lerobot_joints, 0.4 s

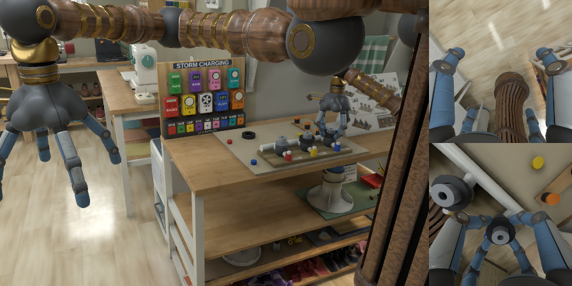R joints 105 39 -90 123 45 -115 120, 435 -504 94, 0 0 -100, -39 -92 0, 60, tips 0 -38 178, 40 0 178, -1 42 178, -41 0 178. L joints -5 88 84 123 -92 -96 61, 376 624 327, -1 0 -100, 100 -1 -1, 195, tips 0 110 179, 110 0 179, 0 -110 179, -110 0 179. Torso joints 377. Camera -231 768 639, 68 -60 -41, -66 -75 0
{"right_j1.pos": 105.1, "right_j2.pos": 39.4, "right_j3.pos": -89.9, "right_j4.pos": 123.4, "right_j5.pos": 44.7, "right_j6.pos": -115.3, "right_j7.pos": 120.4, "right_grip.pos": 31, "right_thumb_x.pos": 0.0, "right_thumb_y.pos": -38.4, "right_thumb_z.pos": 178.3, "right_index_x.pos": 39.7, "right_index_y.pos": -0.1, "right_index_z.pos": 177.5, "right_middle_x.pos": -0.7, "right_middle_y.pos": 41.6, "right_middle_z.pos": 178.0, "right_ring_x.pos": -40.6, "right_ring_y.pos": -0.2, "right_ring_z.pos": 178.1, "left_j1.pos": -5.0, "left_j2.pos": 88.2, "left_j3.pos": 83.8, "left_j4.pos": 123.0, "left_j5.pos": -92.0, "left_j6.pos": -96.1, "left_j7.pos": 61.3, "left_grip.pos": 100, "left_thumb_x.pos": 0.0, "left_thumb_y.pos": 109.7, "left_thumb_z.pos": 178.9, "left_index_x.pos": 109.8, "left_index_y.pos": 0.0, "left_index_z.pos": 178.8, "left_middle_x.pos": 0.0, "left_middle_y.pos": -109.8, "left_middle_z.pos": 178.8, "left_ring_x.pos": -109.8, "left_ring_y.pos": 0.0, "left_ring_z.pos": 178.8, "t1.pos": 376.6}

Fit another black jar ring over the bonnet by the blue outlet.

{"right_j1.pos": 104.9, "right_j2.pos": 45.8, "right_j3.pos": -93.8, "right_j4.pos": 123.3, "right_j5.pos": 49.9, "right_j6.pos": -109.9, "right_j7.pos": 111.9, "right_grip.pos": 34, "right_thumb_x.pos": 0.0, "right_thumb_y.pos": -42.0, "right_thumb_z.pos": 178.5, "right_index_x.pos": 41.5, "right_index_y.pos": -0.2, "right_index_z.pos": 177.9, "right_middle_x.pos": -1.6, "right_middle_y.pos": 44.2, "right_middle_z.pos": 178.5, "right_ring_x.pos": -44.2, "right_ring_y.pos": -1.1, "right_ring_z.pos": 178.5, "left_j1.pos": -5.0, "left_j2.pos": 88.2, "left_j3.pos": 83.8, "left_j4.pos": 123.0, "left_j5.pos": -92.0, "left_j6.pos": -96.1, "left_j7.pos": 61.2, "left_grip.pos": 100, "left_thumb_x.pos": 0.0, "left_thumb_y.pos": 109.7, "left_thumb_z.pos": 178.9, "left_index_x.pos": 109.8, "left_index_y.pos": 0.0, "left_index_z.pos": 178.8, "left_middle_x.pos": 0.0, "left_middle_y.pos": -109.8, "left_middle_z.pos": 178.8, "left_ring_x.pos": -109.8, "left_ring_y.pos": 0.0, "left_ring_z.pos": 178.8, "t1.pos": 376.4}
